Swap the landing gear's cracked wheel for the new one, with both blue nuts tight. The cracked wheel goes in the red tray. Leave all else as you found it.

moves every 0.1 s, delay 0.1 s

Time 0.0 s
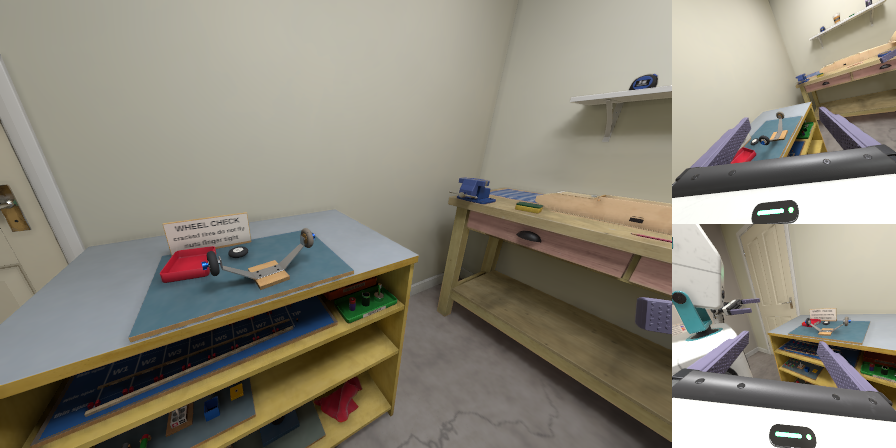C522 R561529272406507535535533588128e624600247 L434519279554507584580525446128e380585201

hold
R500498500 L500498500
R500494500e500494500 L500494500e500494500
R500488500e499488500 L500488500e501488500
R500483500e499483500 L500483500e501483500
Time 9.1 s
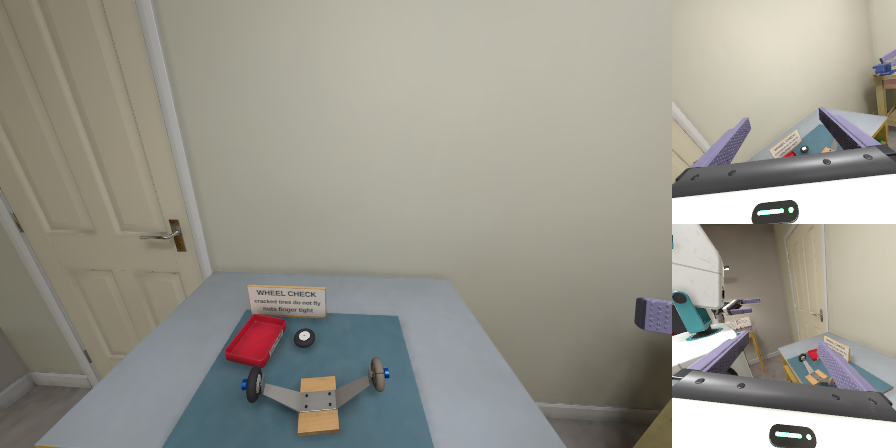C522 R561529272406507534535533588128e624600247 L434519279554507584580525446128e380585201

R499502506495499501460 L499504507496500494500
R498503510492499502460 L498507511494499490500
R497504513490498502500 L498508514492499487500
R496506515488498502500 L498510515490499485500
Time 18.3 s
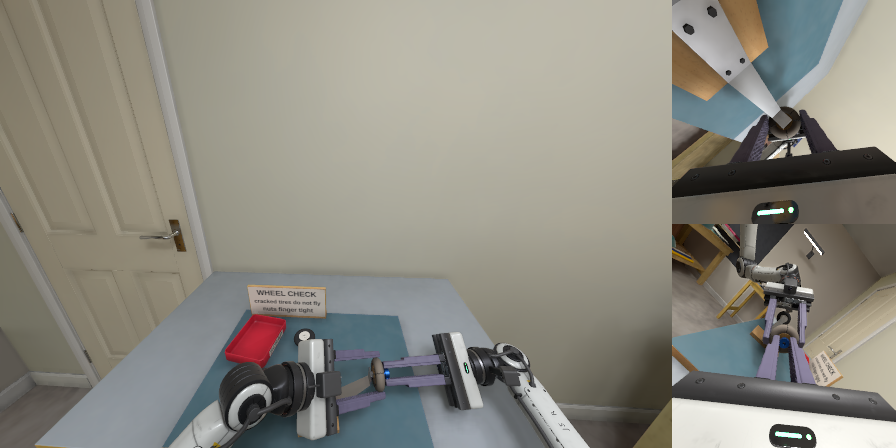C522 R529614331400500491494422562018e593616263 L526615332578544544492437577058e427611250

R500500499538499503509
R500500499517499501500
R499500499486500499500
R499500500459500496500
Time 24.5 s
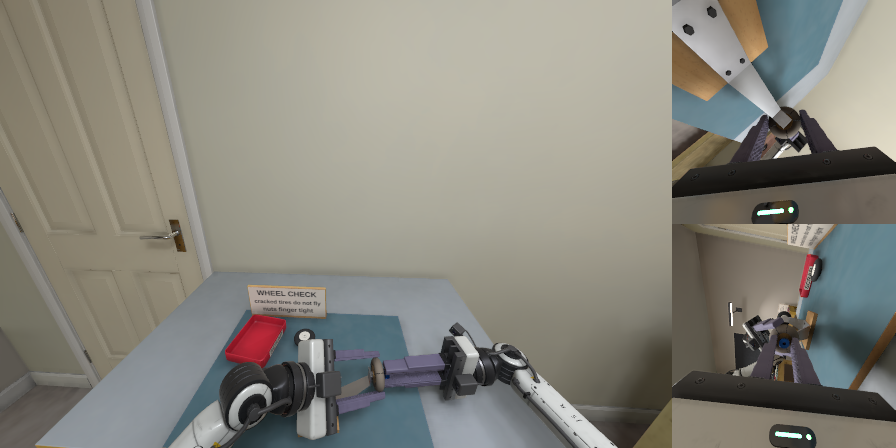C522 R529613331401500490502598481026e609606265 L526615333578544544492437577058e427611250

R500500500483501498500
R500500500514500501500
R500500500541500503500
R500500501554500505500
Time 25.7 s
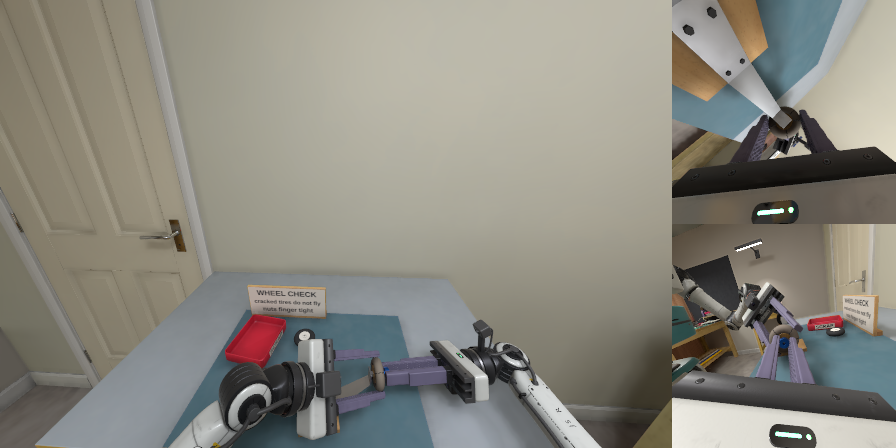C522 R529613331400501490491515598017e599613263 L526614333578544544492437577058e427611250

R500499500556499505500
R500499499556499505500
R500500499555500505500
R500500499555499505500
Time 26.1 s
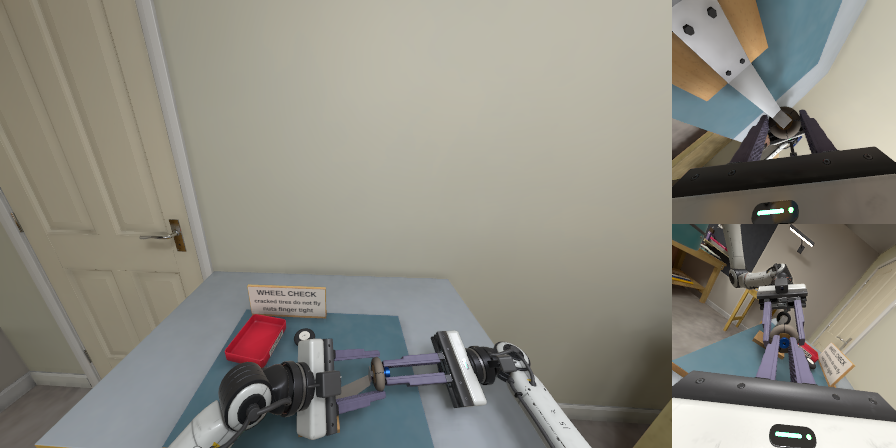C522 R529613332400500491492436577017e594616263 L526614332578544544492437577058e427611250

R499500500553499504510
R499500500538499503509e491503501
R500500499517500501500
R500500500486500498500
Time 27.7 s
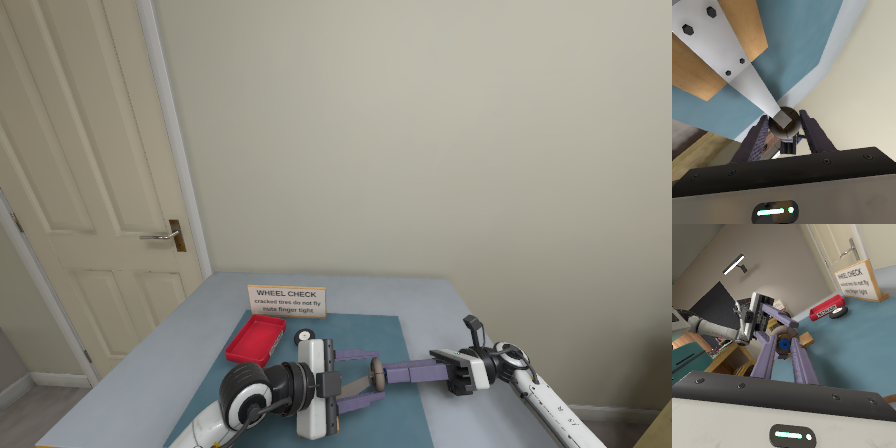C522 R529613331401500490494580559026e604610264 L526615333578544544492437577058e427611250

R500500500444500495500
R500500500445501495500
R500500500448501495484
R500500500463500497500
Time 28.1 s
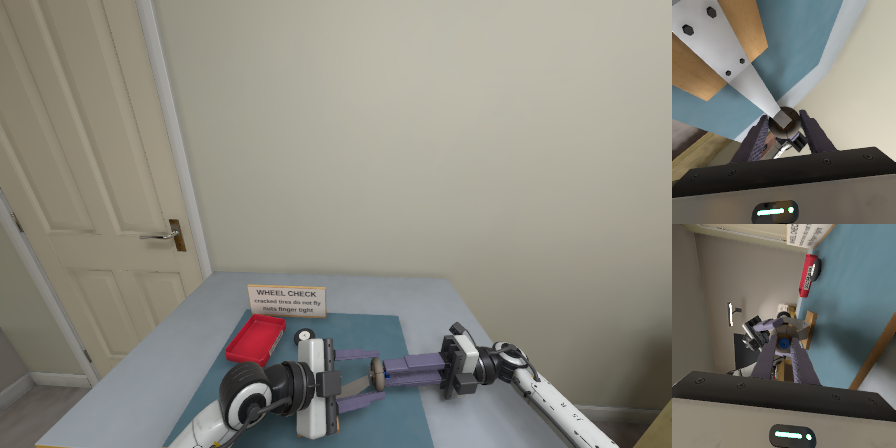C522 R529613331400501490502598481026e610606264 L526614333578544544492437577058e427611250

R500500500483500499500
R500500500514500501500
R500500500541500503500e489509497
R500500500554500505500
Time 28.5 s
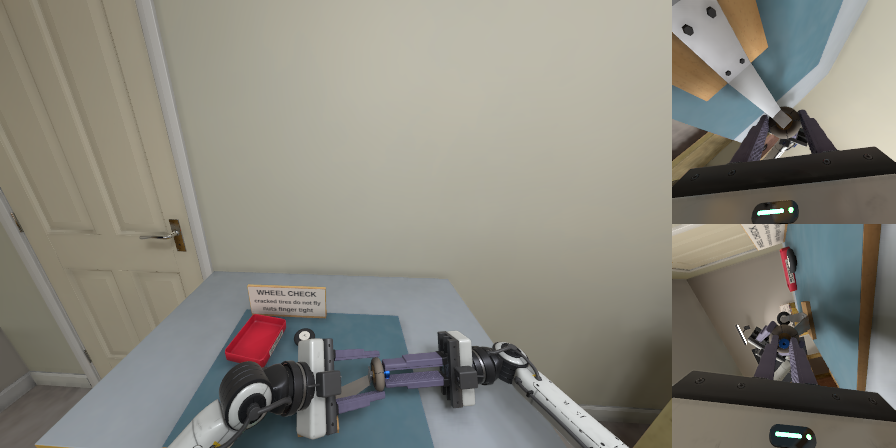C522 R529613331400501490503597476018e609607264 L526614333578544544492437577058e427611250

R500500500556500505500
R500500500555500505493
R500500500555500505500
R500500500556500505500
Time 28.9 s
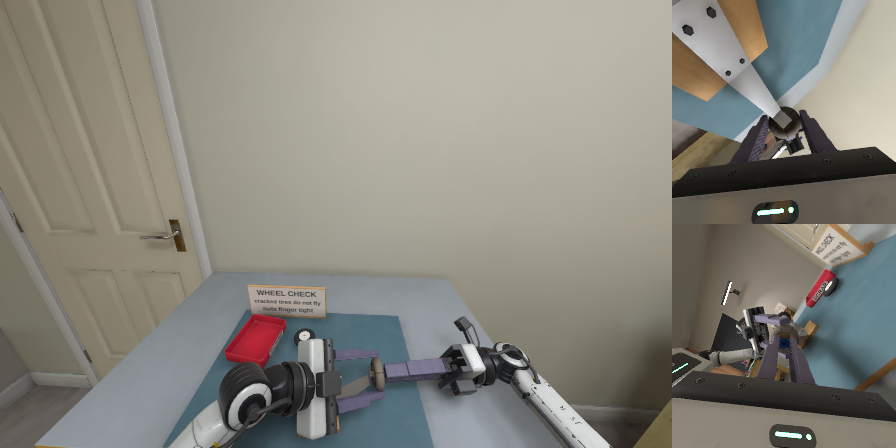C522 R529613331400500490495583555017e603611263 L526614333578544544492437577058e427611250

R500499500556499504500
R500499500555499504500e486507500
R500499500555500505500
R499500500556500505500
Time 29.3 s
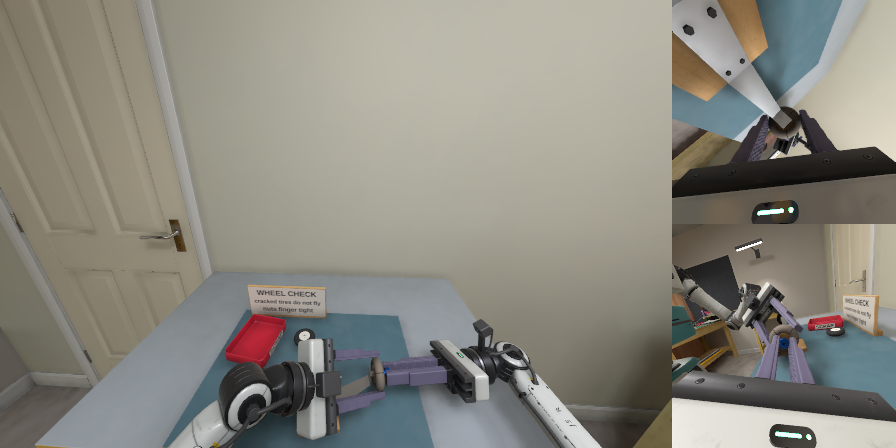C522 R529613331400501490490515598017e598614263 L526614333578544544492437577058e427611250

R499500500556499505500
R500499500555499505500
R500499500552499505510
R500499499538500503509
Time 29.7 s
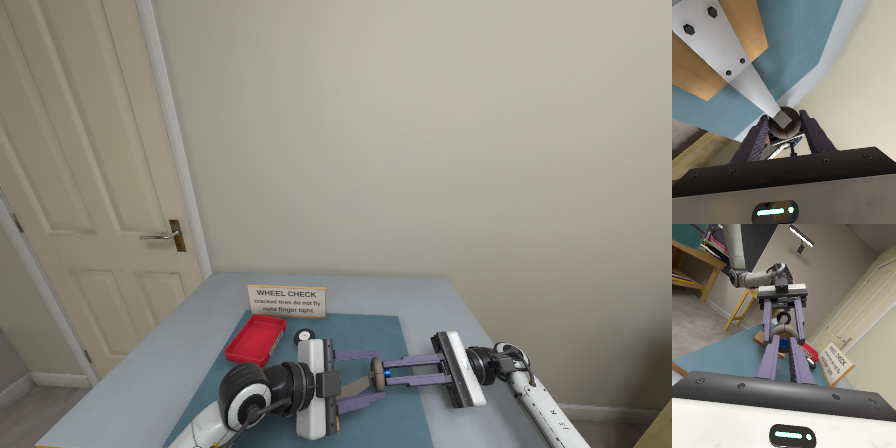C522 R529613332400500490492437577017e594616263 L526615333578544544492437577058e427611250

R500499499521500502500
R499499499509499501500
hold
R500501500
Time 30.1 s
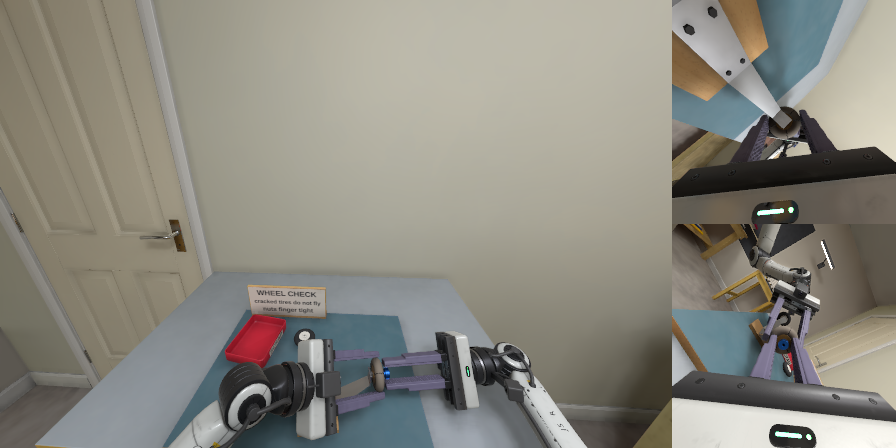C521 R529613331401500490494417556026e593616263 L526615333578544544492437577058e427611250

hold
hold
hold
R500500501477500498500e501500500
R500500501454501496500
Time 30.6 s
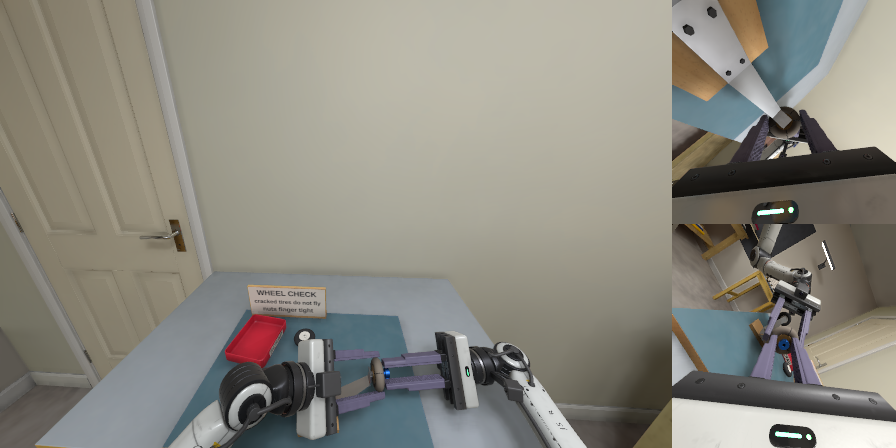C522 R529613331401500490493426567026e593616263 L526615333578544544492437577058e427611250

R501500500445501495500
R501500500445500495500
R500500500444500496500
R500500500444501496500e508496499
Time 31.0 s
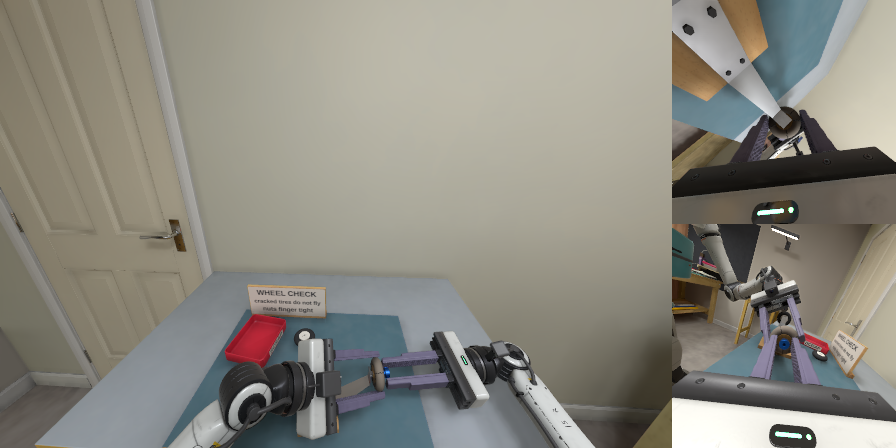C522 R529613331401500490490499599026e598614263 L526615333578544544492437577058e427611250

R501501500445501495500
R500500500445500495500
R501500500444500495500
R500500500444501496500
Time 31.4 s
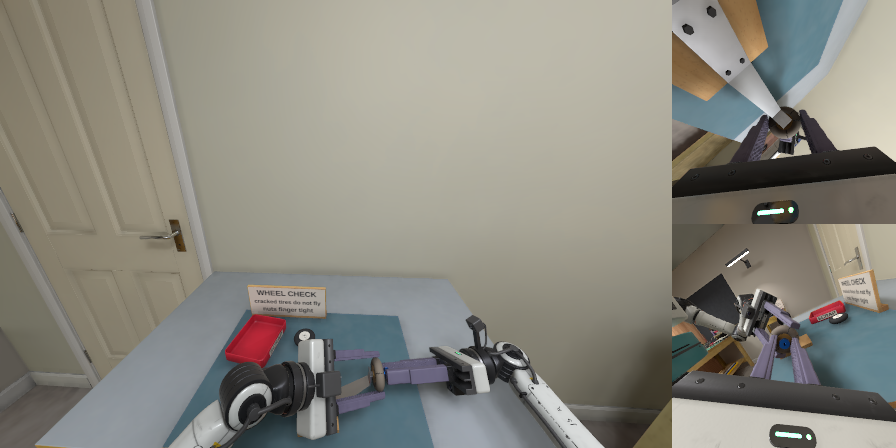C522 R529613331401501490493574567026e603611264 L526615333578544544492437577058e427611250

R500500500445501496500
R500500500445500495500e510493501
R500500500445500495500
R500500500447500496484
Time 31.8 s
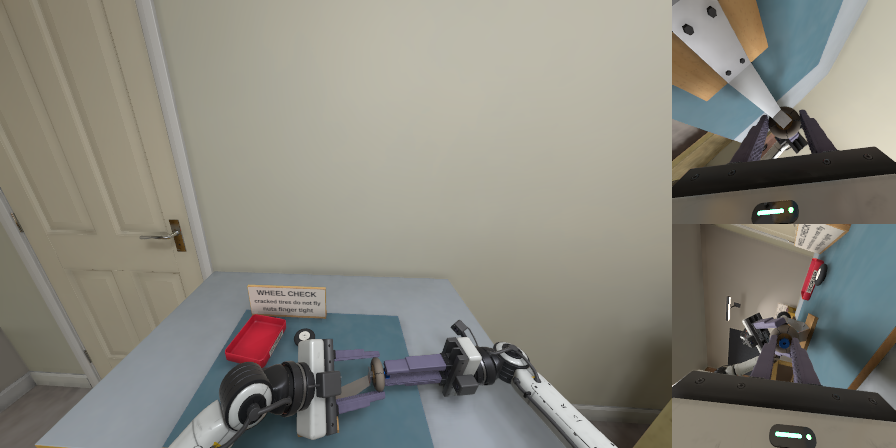C522 R529613331401500490501600491026e608608264 L526615333578544544492437577058e427611250

R501500500462500497500
R500500500483501498500
R500500500515501501500
R500500500542500504500
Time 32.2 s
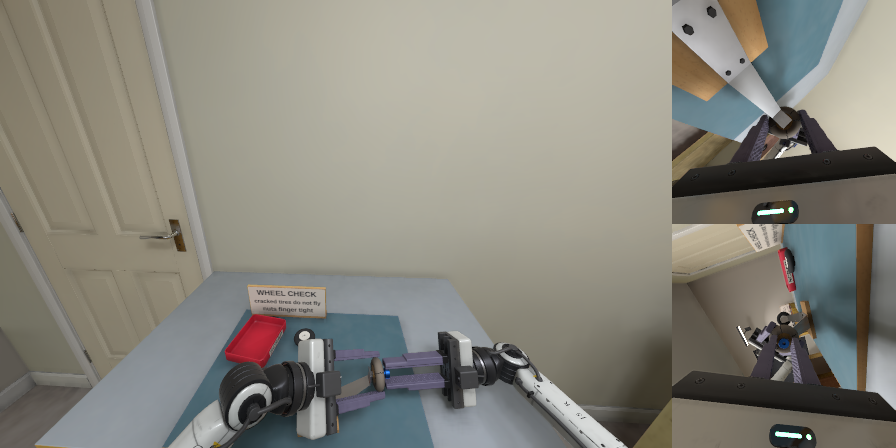C522 R529613331400500491503594467018e610606264 L526615333578544544492437577058e427611250

R500500500553499505500
R500500500555500505500
R500500500556500505492e485510498
R500500500556500505500
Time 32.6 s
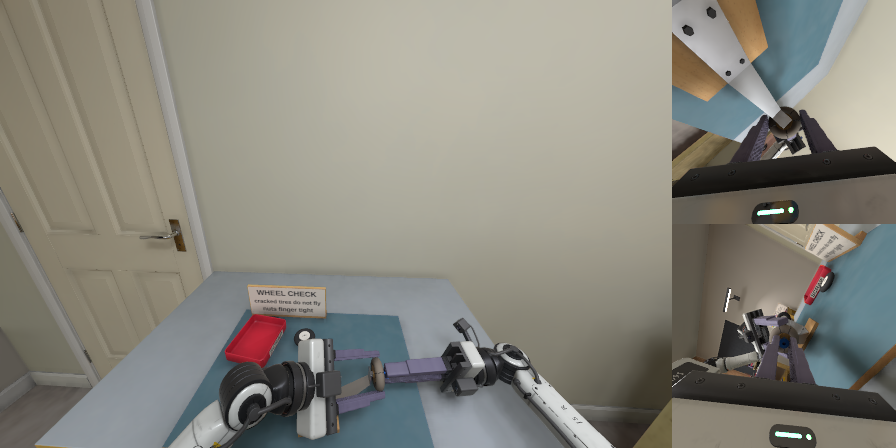C522 R529613331400500490496588546018e604610263 L526615333578544544492437577058e427611250

R500500500555500504500
R500500500555500504500
R500499500556500505500
R499500500556500505500
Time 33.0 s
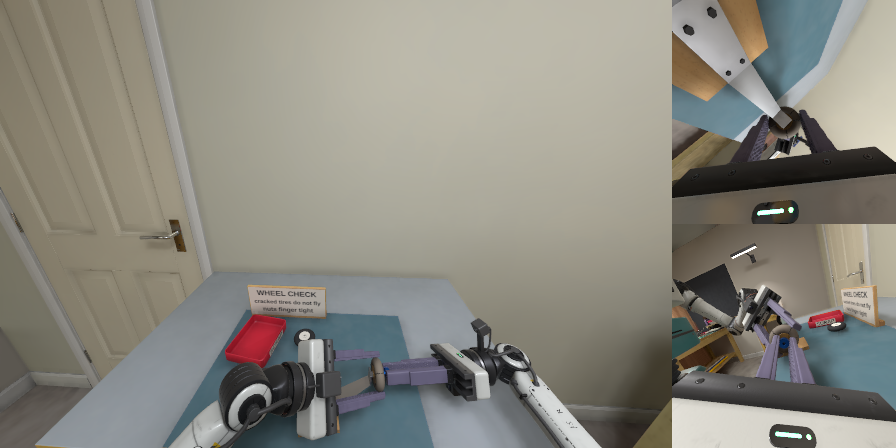C522 R529614331400500491491525596018e599613263 L526615333578544544492437577058e427611250

R499499500555500504500e487507501
R500499500555500504500
R500499500556500504500
R500500500553499504510
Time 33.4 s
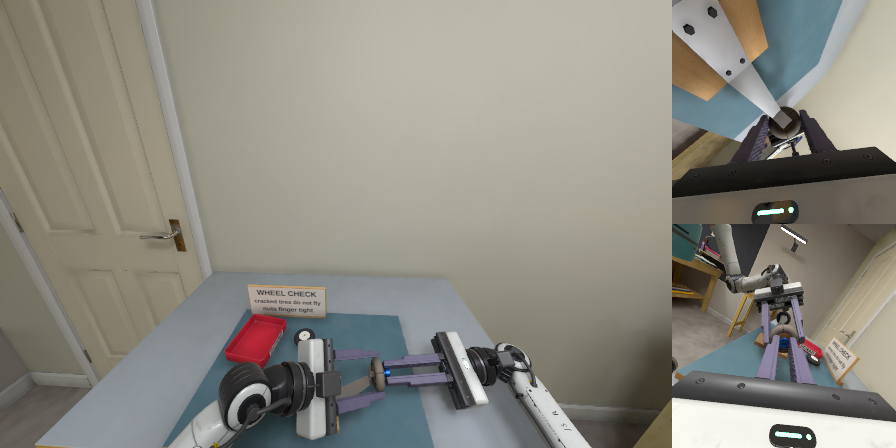C522 R529613332400500491492445583018e595616263 L526614333578544544492437577058e427611250

R500500500538499503509
R500500500517500502500
R500500500486500499500
R500500500458500496500e505498499
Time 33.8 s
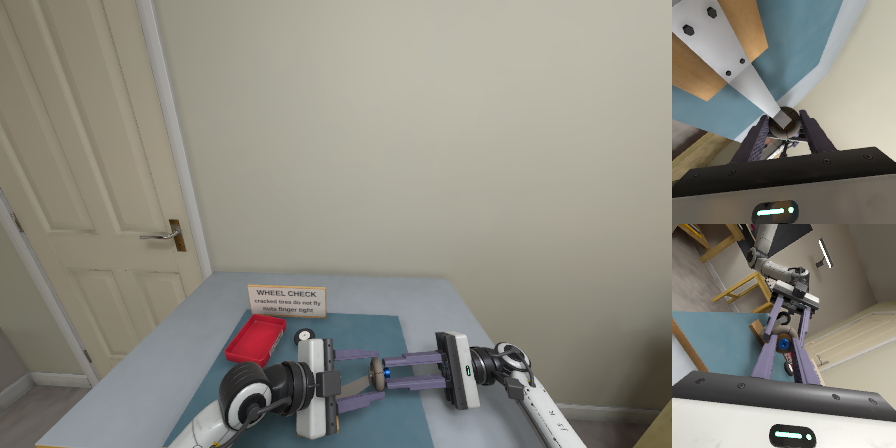C522 R529613331400500490494426567027e594616263 L526615333578544544492437577058e427611250

R500500500446500495500
R500500500445500496500
R500500500444500496500
R500501500444501495500
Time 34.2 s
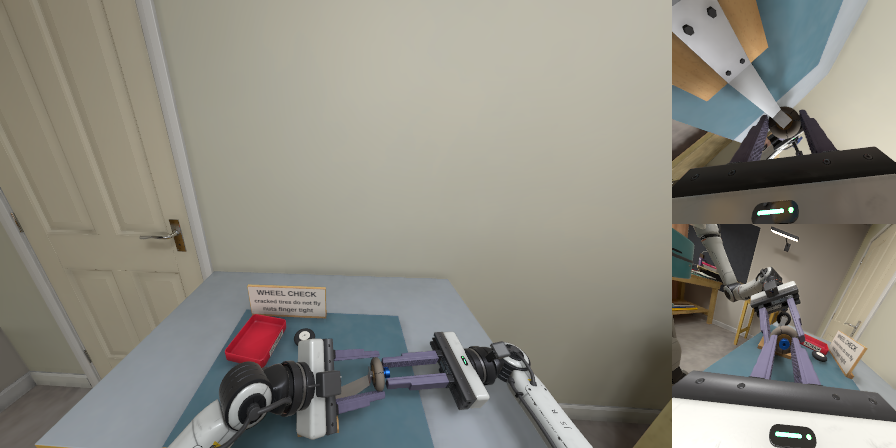C522 R529613332401500490490499599027e598614263 L526615333578544544492437577058e427611250

R500501500445500495500
R500500500445500496500e509495500
R500499500444501496500
R500500500444500495500
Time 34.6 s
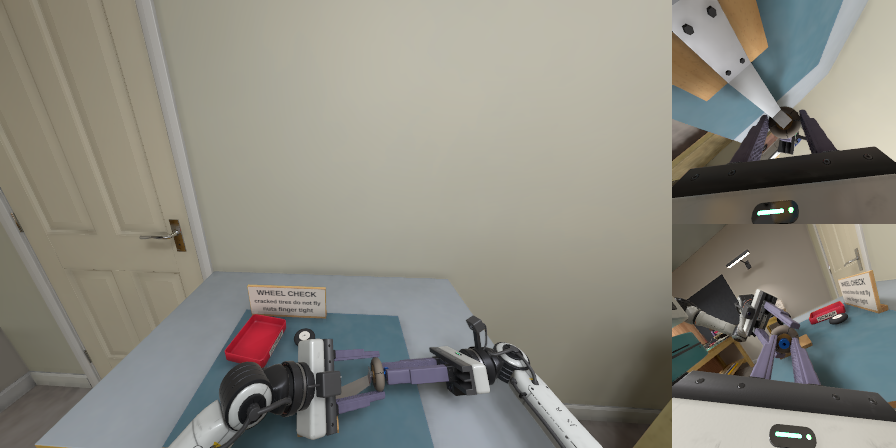C522 R529613331400500491493574567027e602611263 L526615333578544544492437577058e427611250

R500500500445500495500
R500500500445500495500
R500500499444500496500
R501500500447501496484e509493501
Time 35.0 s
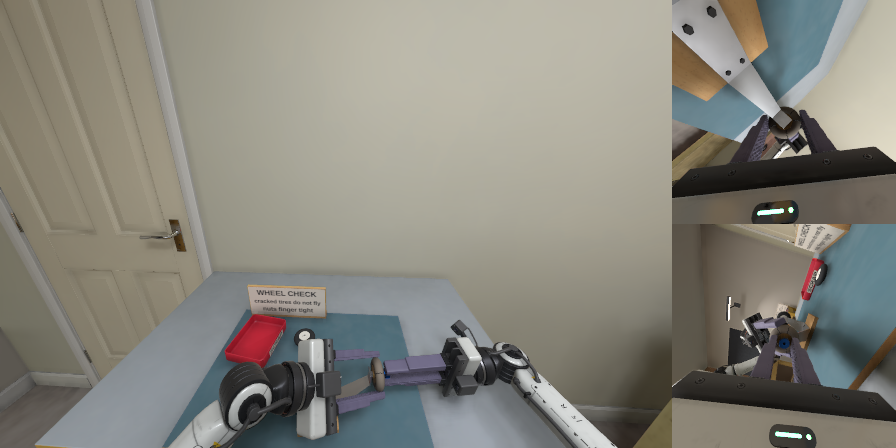C522 R529613331400500490501600490027e608607264 L526615333578544544492437577058e427611250

R501500501463500497500
R500500500483500498500
R500500500514500501500
R500500500542500503500
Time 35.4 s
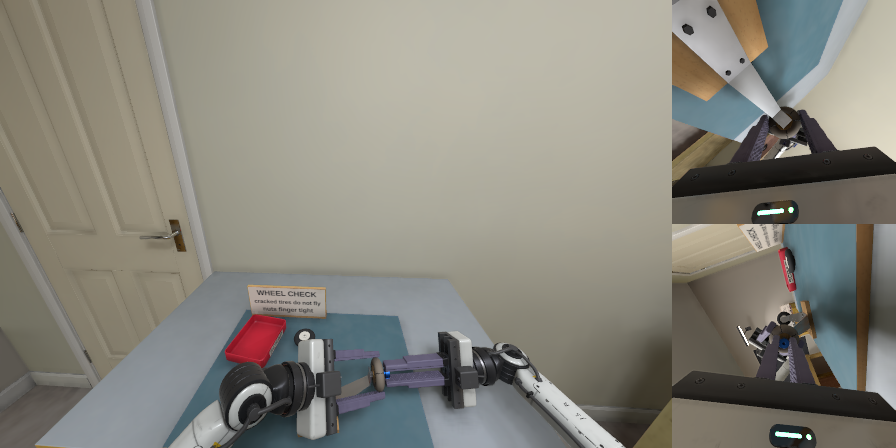C522 R529613331400500490503594467017e609607264 L526615333578544544492437577058e427611250

R500500500554500504500
R499500500556500505493
R500500500555500505500
R500500500555500505500
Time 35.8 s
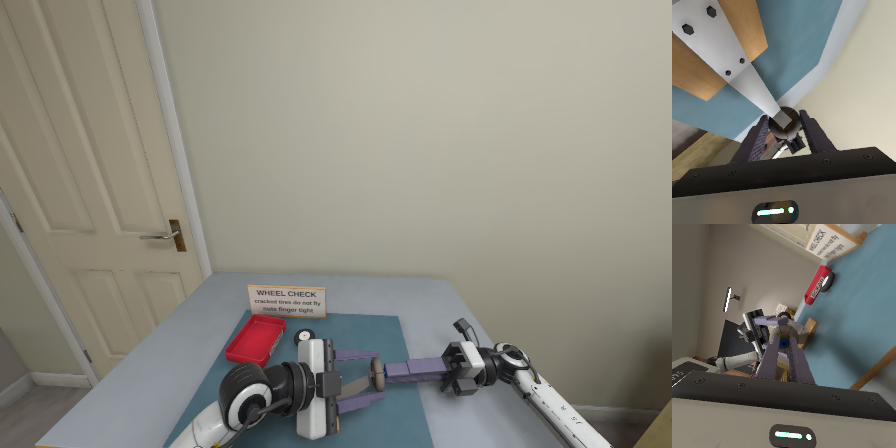C522 R529613331400500490496589546017e604610263 L526615333578544544492437577058e427611250

R500500500556500505500e486509499
R499500500556500504500
R499499500555500504500
R499499500555500505500
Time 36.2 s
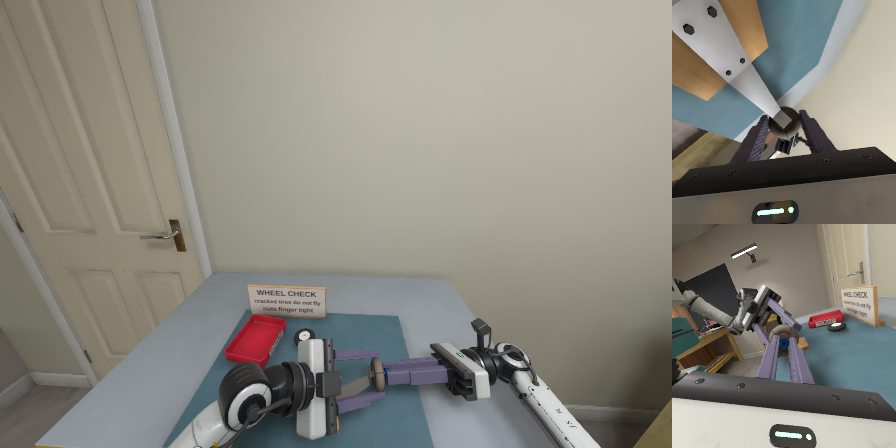C522 R529613331400500490491525596017e599613263 L526614333578544544492437577058e427611250

R500500500556500505500
R500500500556500505500e487506500
R500499500556500505500
R499499500552500504510
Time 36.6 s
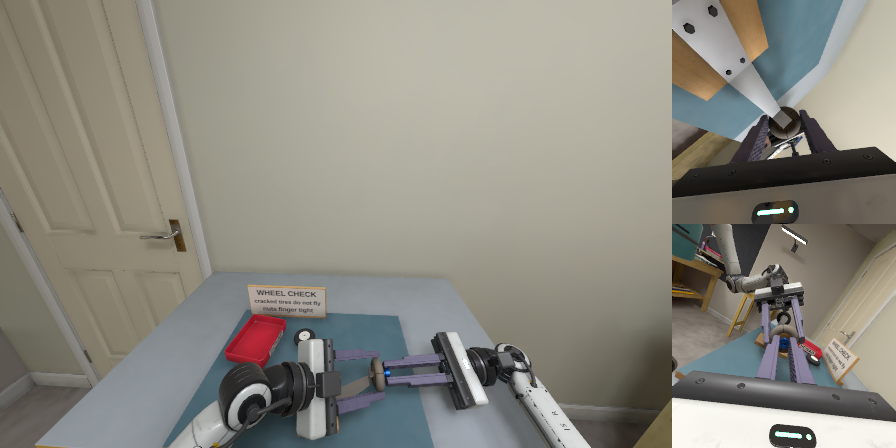C522 R529613332400500491492445583017e594616263 L526615333578544544492437577058e427611250

R499499500537500503509
R499500499521499502500
R500500499509499501500
R500500500
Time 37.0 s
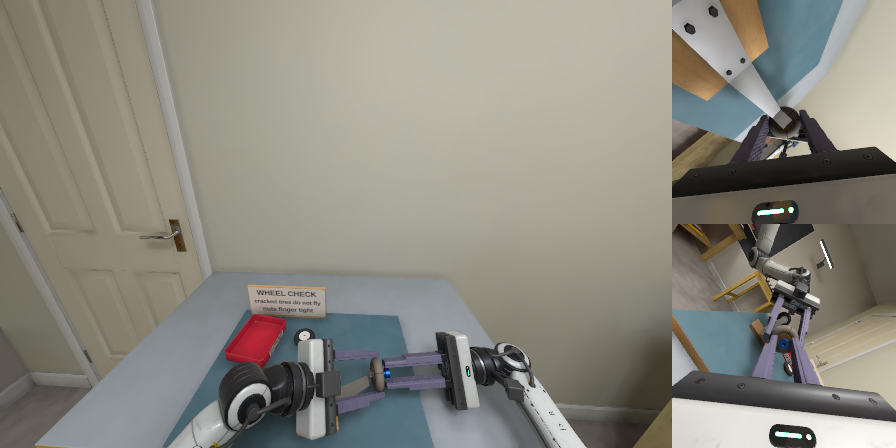C522 R529613331401500490494417556026e593616263 L526615333578544544492437577058e427611250

hold
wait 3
R500500500477501498500
R500500500454501496500e506498498
R500500500445500496500
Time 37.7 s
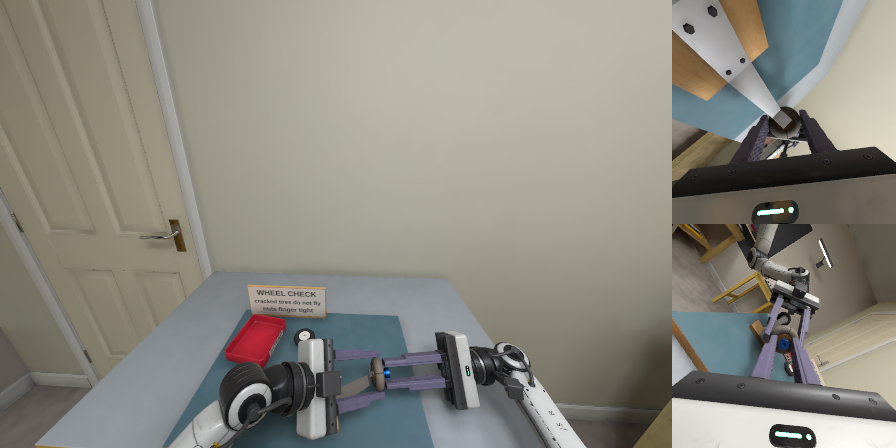C522 R529613331400500491493433574026e594616263 L526615333578544544492437577058e427611250

R500500500445500496500
R501500500445500495500
R501500500444500495500
R500500500444500496500e509496500
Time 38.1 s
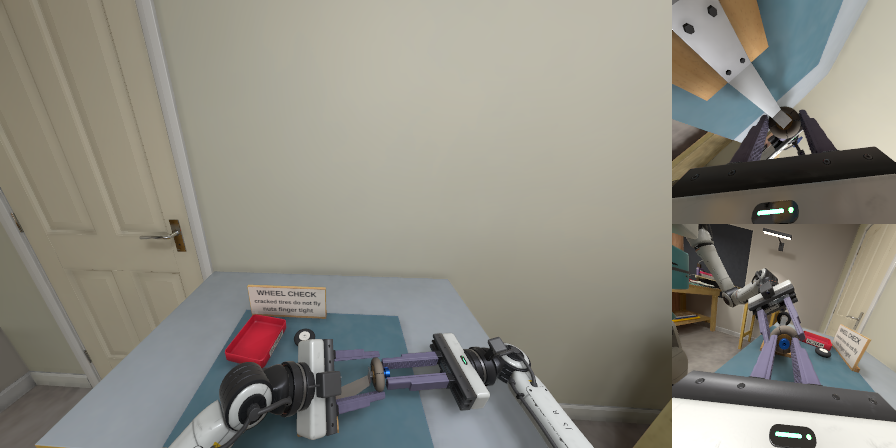C522 R529613331400500490490509599026e599613263 L526615333578544544492437577058e427611250

R500500500444500496500
R500500499445500495500
R500500500445501495500
R500500500444501495500
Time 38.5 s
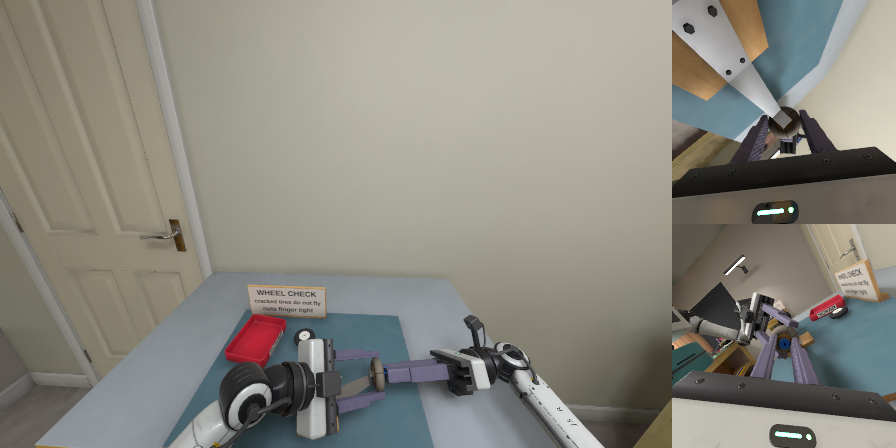C522 R529613331401500490494580559026e604610263 L526615333578544544492437577058e427611250

R500500500444500496500
R500500500445500496500e509493502
R500500500448500496484
R500500500463500497500
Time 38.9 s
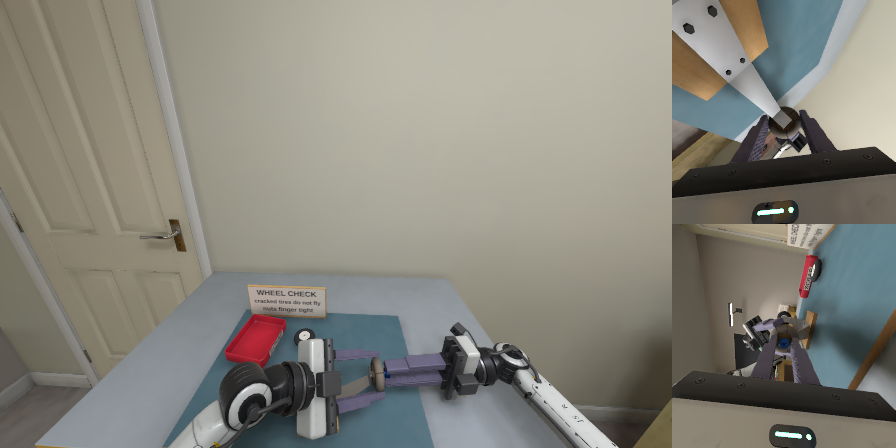C522 R529613331400500490502598481026e609607264 L526615333578544544492437577058e427611250

R500500500483500498500
R500500500514500501500
R500500500541500503500
R500500500554500504500
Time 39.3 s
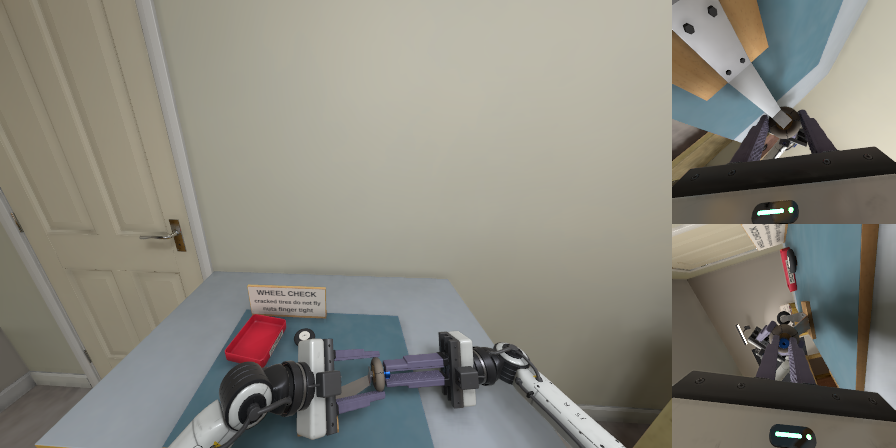C522 R529613331400500490502597476018e608607264 L526615333578544544492437577058e427611250

R500500500556500505500
R500500500556500505492e485511498
R500500500555500505500
R500499500555500505500
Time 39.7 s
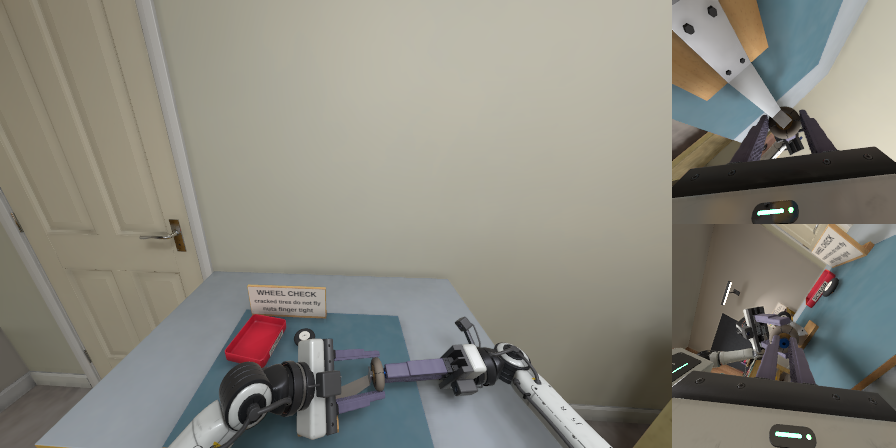C522 R529613331400500491495583556018e603611263 L526614333578544544492437577058e427611250

R500499500556500505500
R500499500556500505500
R499499500555499505500
R499500500555499504500
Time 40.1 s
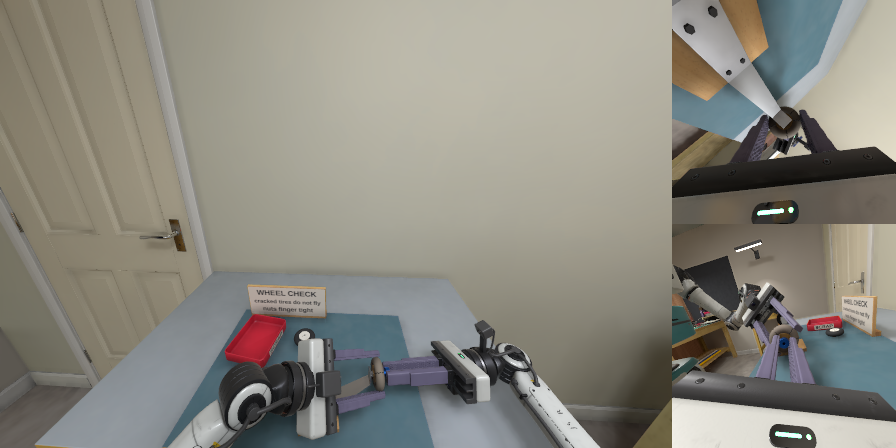C522 R529613331400500491491515599018e598614263 L526614333578544544492437577058e427611250

R499499499556500505500e486506500
R500499499556500505500
R500500499553499504510
R500500500538499503509
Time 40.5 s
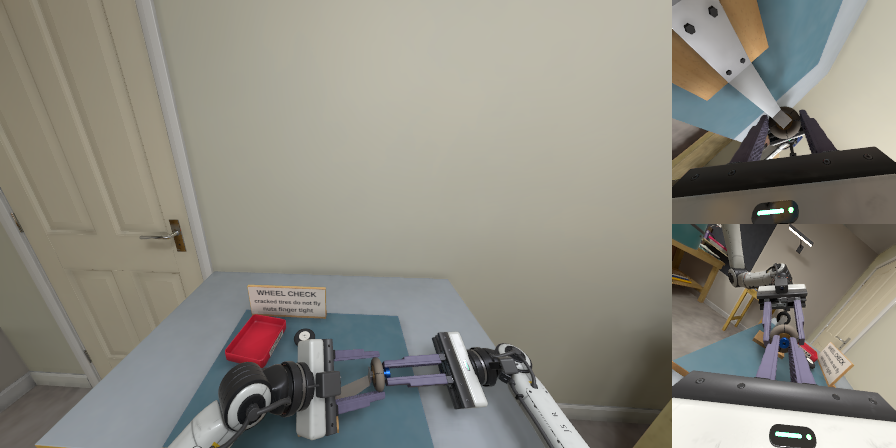C522 R529613332400500491493437577018e593616263 L526614332578544544492437577058e427611250

R499500499520499502500
R499500500508500501500
R500500500
hold
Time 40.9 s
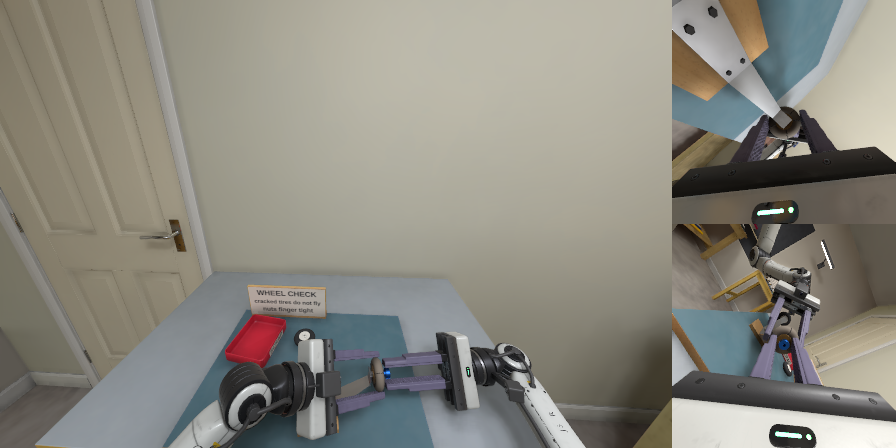C522 R529613331400500491495417556027e592616263 L526615333578544544492437577058e427611250

hold
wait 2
R500500500477500498500
R500500500454500496500e506498501
R500500500445500495500
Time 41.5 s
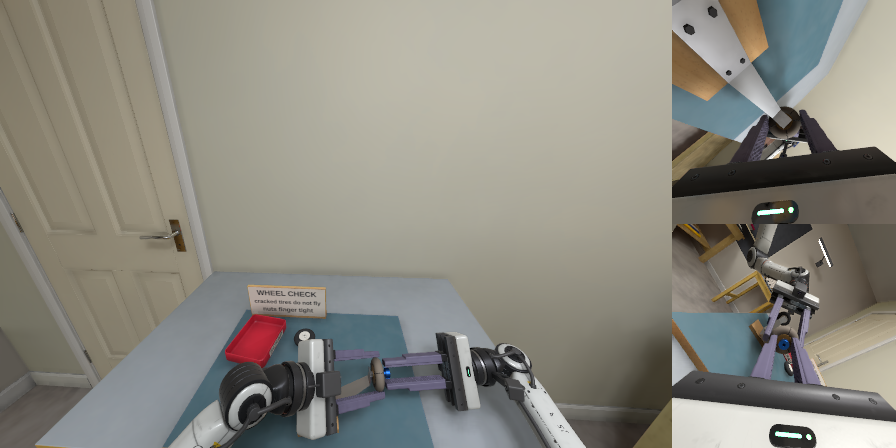C522 R529613331400500491493433574027e594616263 L526615333578544544492437577058e427611250

R500500501445500496500
R501500500445500496500
R501500500444501496500
R500500500444501495500
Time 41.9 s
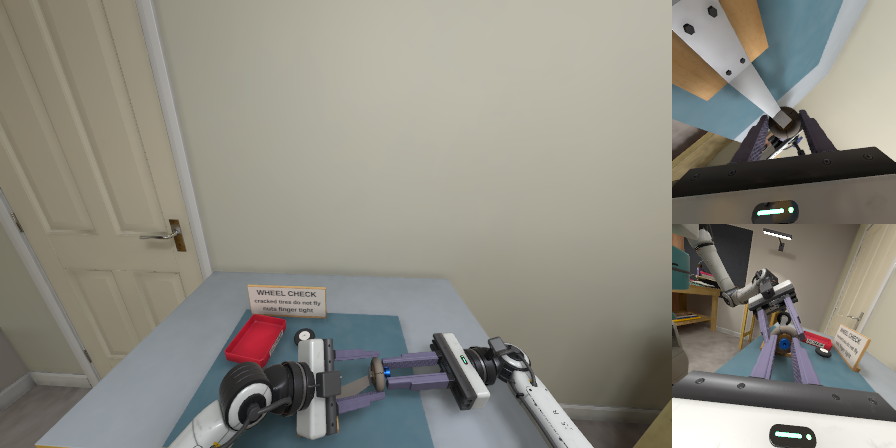C522 R529613331400500490490509599027e599614263 L526615333578544544492437577058e427611250

R500500500445500495500e509495501
R500500501445500496500
R500500500444501496500
R501500500444501496500
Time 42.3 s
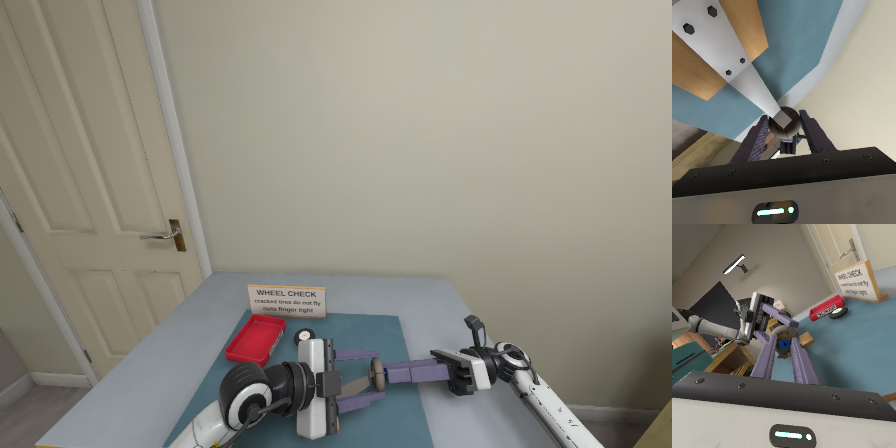C522 R529613332400500490494580559027e604611263 L526615333578544544492437577058e427611250

R500500500445500496500
R500500501445500496500
R500500500447500495484
R500500500462500496500e506494502
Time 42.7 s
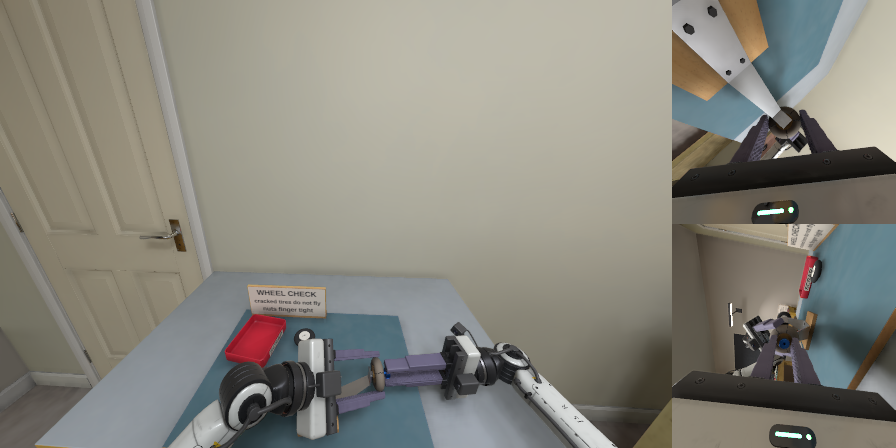C522 R529613332400500491502598481027e609607264 L526615333578544544492437577058e427611250

R500500500484500499500
R500500500515499502500
R500500500541499503500
R500500499553500504500
